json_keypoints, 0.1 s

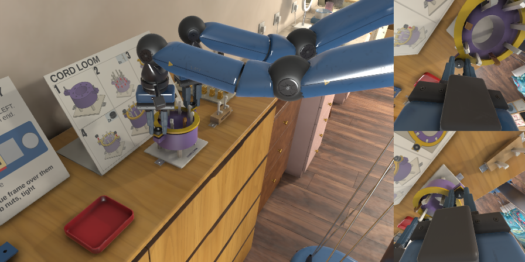R 679 4 1152, 0 0 -100, -76 -65 0, 22. L 734 160 1151, 0 0 -100, -96 -26 0, 24. Camera 464 869 1676, 18 -80 -58, -97 -23 2
{"right": {"points": [679.0, 4.2, 1272.1, 695.2, 17.7, 1152.1, 662.9, -9.6, 1152.1]}, "left": {"points": [734.4, 160.8, 1271.1, 712.7, 154.6, 1151.2, 755.0, 166.1, 1151.0]}}

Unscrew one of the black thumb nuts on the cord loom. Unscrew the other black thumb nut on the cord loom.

{"right": {"points": [679.4, 4.2, 1272.6, 685.6, 19.2, 1152.6, 673.5, -10.9, 1152.7]}, "left": {"points": [733.6, 160.4, 1272.5, 720.8, 148.8, 1152.6, 745.5, 171.8, 1152.5]}}
